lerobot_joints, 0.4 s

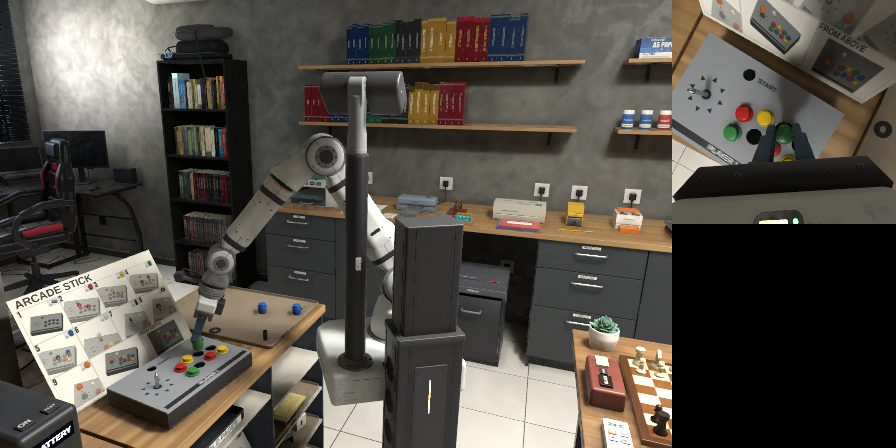R joints -89 25 115 -2 19 2, 71 549 907, 2 35 -94, 100 -3 1, 23. Torso joints 459. Base. Camera -1149 393 1533, 95 -17 -27, -18 -98 0
{"j1.pos": -89.1, "j2.pos": 25.1, "j3.pos": 115.1, "j4.pos": -1.8, "j5.pos": 19.1, "j6.pos": 2.3, "grip.pos": 21, "t1.pos": 459.4, "forward.pos": 0.0, "left.pos": 0.0, "turn_left.pos": 0.0}

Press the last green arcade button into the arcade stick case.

{"j1.pos": -89.2, "j2.pos": 25.3, "j3.pos": 115.2, "j4.pos": -1.6, "j5.pos": 18.8, "j6.pos": 2.0, "grip.pos": 0, "t1.pos": 459.5, "forward.pos": 0.1, "left.pos": 0.0, "turn_left.pos": 0.0}
